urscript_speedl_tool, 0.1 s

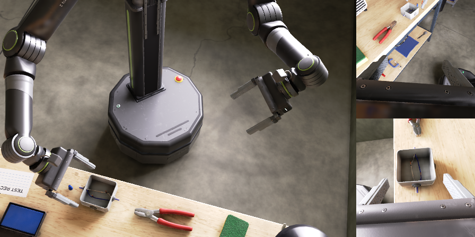R -202 1066 384, 69 69 -20, -28 0 -96, 110. L 243 909 549, -74 62 -25, -29 3 96, 110. Camera 1117, 6 87 50, 100 -7 0

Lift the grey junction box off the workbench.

speedl(in_tool([-0.014, 0.003, 0.090, 0.00, 0.00, 0.00]), a=5) # right
rq_move(0) # right
speedl(in_tool([0.000, 0.000, 0.000, 0.00, 0.00, 0.00]), a=5) # left
rq_move(0) # left
